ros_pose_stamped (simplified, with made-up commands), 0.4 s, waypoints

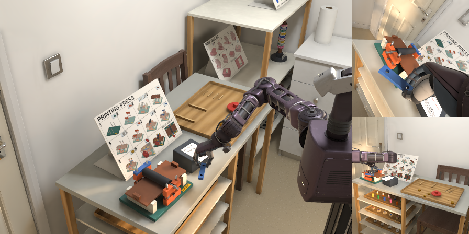R 435 -231 127, 0 5 -100, 99 -14 0, 15, tips 13 24 104, 20 52 105, 6 52 105, -9 36 47, -18 35 43. Base. Camera 475 992 1153, 5 -83 -55, -100 -6 0
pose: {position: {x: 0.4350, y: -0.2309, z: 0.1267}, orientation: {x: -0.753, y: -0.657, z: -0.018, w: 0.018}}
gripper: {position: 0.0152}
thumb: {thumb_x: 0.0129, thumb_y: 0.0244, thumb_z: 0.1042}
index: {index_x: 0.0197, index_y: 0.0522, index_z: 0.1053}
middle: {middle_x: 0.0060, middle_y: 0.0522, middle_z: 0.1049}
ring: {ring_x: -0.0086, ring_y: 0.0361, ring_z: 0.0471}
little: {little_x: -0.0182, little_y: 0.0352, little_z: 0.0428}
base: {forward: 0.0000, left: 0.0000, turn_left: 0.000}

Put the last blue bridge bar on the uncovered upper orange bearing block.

pose: {position: {x: 0.5017, y: -0.1924, z: 0.1432}, orientation: {x: -0.844, y: -0.536, z: -0.021, w: 0.017}}
gripper: {position: 0.0003}
thumb: {thumb_x: 0.0144, thumb_y: 0.0393, thumb_z: 0.0998}
index: {index_x: 0.0192, index_y: 0.0442, index_z: 0.1023}
middle: {middle_x: 0.0046, middle_y: 0.0463, middle_z: 0.1022}
ring: {ring_x: -0.0089, ring_y: 0.0355, ring_z: 0.0469}
little: {little_x: -0.0179, little_y: 0.0352, little_z: 0.0428}
base: {forward: 0.0001, left: -0.0003, turn_left: 0.000}
